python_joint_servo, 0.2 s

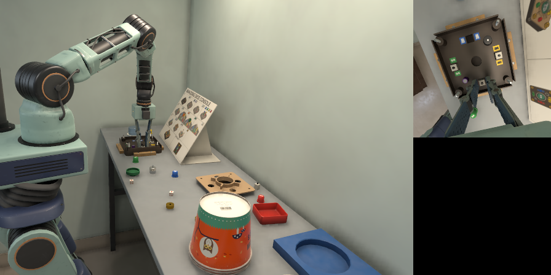R joints -18 63 35 80 -41 50 -14, 484 368 47, 0 1 -100, 98 -20 0, 22. Torso joints 417. Base. Camera -127 -904 543, 58 75 -31, 81 -59 7
arm.servo_j([-0.307, 1.092, 0.603, 1.402, -0.712, 0.866, -0.244])
arm.gripper.move(0.022)
torso.move(0.417)
base.move(0.000, 0.000, 0.000)

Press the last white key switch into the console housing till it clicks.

arm.servo_j([-0.291, 1.047, 0.620, 1.416, -0.691, 0.897, -0.258])
